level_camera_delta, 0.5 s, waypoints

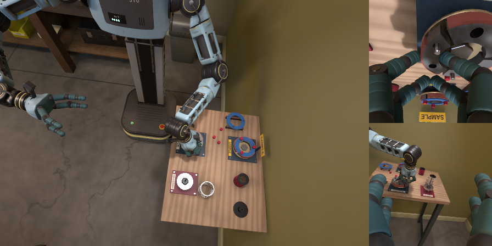R -313 599 304, 97 7 -25, -22 -29 -93, 112, tips 19 -66 131, 19 66 131, -19 66 131, -19 -66 131. L 125 853 292, 44 90 -2, 1 1 100, 22, tips 19 18 130, 19 -20 131, -19 -7 127, -19 8 127. Base. Camera 906, 8 90 43, 100 -9 0

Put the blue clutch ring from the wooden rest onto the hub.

R500500500500500500500 L543475533500501511502t500503501i500500501m500490503r500510503 B500500500
